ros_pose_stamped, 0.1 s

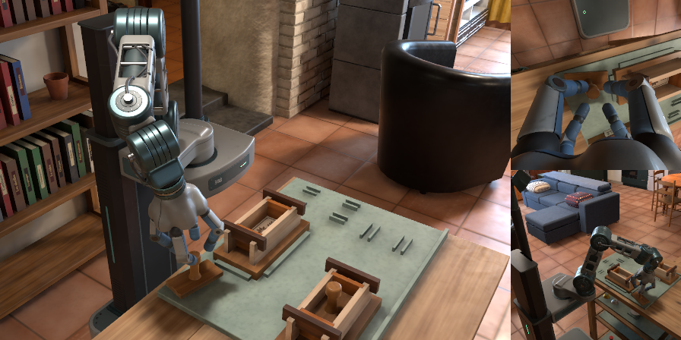R 367 -340 107, 6 27 -96, 84 51 19, 42, tips 0 -31 157, 31 0 157, 0 30 157, -30 0 157. Base. Camera 950 -983 803, -48 71 -51, 82 57 2
pose: {position: {x: 0.3672, y: -0.3398, z: 0.1068}, orientation: {x: -0.475, y: -0.869, z: -0.133, w: 0.040}}
gripper: {position: 0.0424}
thumb: {thumb_x: 0.0000, thumb_y: -0.0310, thumb_z: 0.1574}
index: {index_x: 0.0305, index_y: 0.0000, index_z: 0.1572}
middle: {middle_x: 0.0000, middle_y: 0.0304, middle_z: 0.1573}
ring: {ring_x: -0.0301, ring_y: 0.0000, ring_z: 0.1572}
base: {forward: 0.0000, left: 0.0000, turn_left: 0.000}

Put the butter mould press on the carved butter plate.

pose: {position: {x: 0.3678, y: -0.3391, z: 0.0956}, orientation: {x: -0.475, y: -0.869, z: -0.132, w: 0.040}}
gripper: {position: 0.0429}
thumb: {thumb_x: 0.0000, thumb_y: -0.0313, thumb_z: 0.1571}
index: {index_x: 0.0313, index_y: 0.0000, index_z: 0.1571}
middle: {middle_x: 0.0000, middle_y: 0.0303, middle_z: 0.1574}
ring: {ring_x: -0.0300, ring_y: 0.0000, ring_z: 0.1571}
